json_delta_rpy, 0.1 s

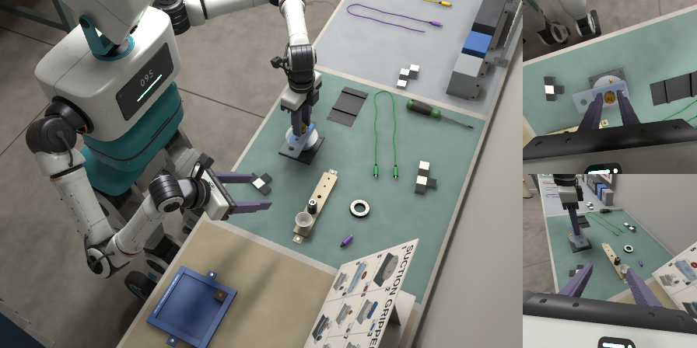R 487 -75 177, 37 68 -63, 88 -48 0, 80. L 457 220 88, 0 0 -100, 9 100 0, 34. Base. Camera 906 -639 1243, -33 47 -82, 86 50 -6

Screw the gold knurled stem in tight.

{"left": {"position": {"x": 0.5, "y": -0.6, "z": -0.1}, "rotation": {"roll": -0.3, "pitch": -0.3, "yaw": 11.5}}}
